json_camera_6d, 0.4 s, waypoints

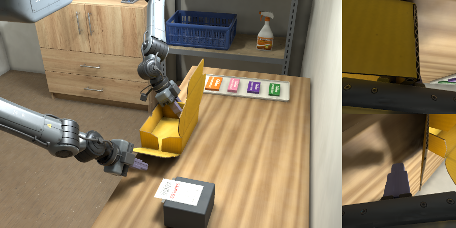R -87 156 1162, 62 34 71, 21 -94 27, 0. L 43 -2 1457, 58 76 30, 31 -55 77, 15. Base. Camera 784, -2 -85 -52
{"right": {"position": [-0.087, 0.156, 1.162], "rotation": [-0.760, 0.021, 0.650, 0.207, -0.939, 0.273], "gripper": 0.000}, "left": {"position": [0.043, -0.002, 1.457], "rotation": [-0.751, 0.356, 0.556, 0.313, -0.549, 0.775], "gripper": 0.015}, "base": [0.000, 0.000, 0.000]}

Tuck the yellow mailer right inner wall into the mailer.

{"right": {"position": [-0.071, 0.095, 1.190], "rotation": [-0.744, 0.097, 0.661, 0.233, -0.890, 0.393], "gripper": 0.004}, "left": {"position": [0.043, -0.001, 1.460], "rotation": [-0.740, 0.362, 0.567, 0.312, -0.563, 0.765], "gripper": 0.010}, "base": [0.000, 0.000, 0.000]}
